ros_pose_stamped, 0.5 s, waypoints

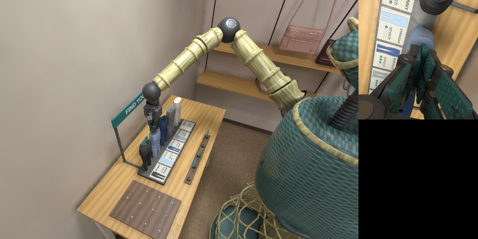R 749 -68 254, 0 0 -100, 100 -8 0, 7. Camera 413 579 963, 21 -71 -67, -95 -32 4
pose: {position: {x: 0.7492, y: -0.0681, z: 0.2542}, orientation: {x: 0.733, y: 0.680, z: 0.001, w: 0.001}}
gripper: {position: 0.0070}

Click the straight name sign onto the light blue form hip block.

pose: {position: {x: 0.7480, y: -0.0685, z: 0.2539}, orientation: {x: 0.734, y: 0.680, z: 0.001, w: 0.001}}
gripper: {position: 0.0322}
